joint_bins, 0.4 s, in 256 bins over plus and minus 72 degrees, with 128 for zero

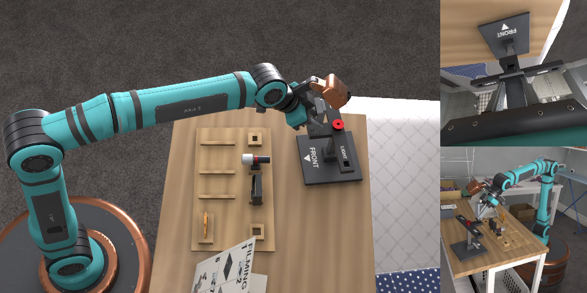R joints -12 3 95 -12 44 19, 816 132 222, 64 -1 -77, 2 100 0, 35. Camera 502 -669 1482, 4 51 -86, 99 -11 -2

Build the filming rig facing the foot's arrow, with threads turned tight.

128 128 130 128 126 128 58
